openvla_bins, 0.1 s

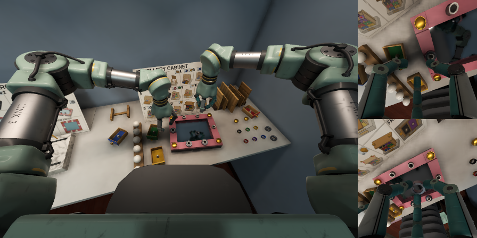R 122 -60 604, 0 65 76, 64 58 -49, 26, tips 0 -20 147, 19 11 145, -18 11 146. L -71 27 597, 1 64 77, 97 -20 16, 44, tips 0 30 146, 26 -15 147, -26 -15 147. Base. Head 0 50. Camera 1379, 0 -64 -77

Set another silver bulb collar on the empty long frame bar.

127 131 136 128 128 128 21 128 128 128 128 128 128 128 128 128 128 128 128 128 128 128 79 128 128 128 128 128 128 128 128 128 128 128 128 128 128
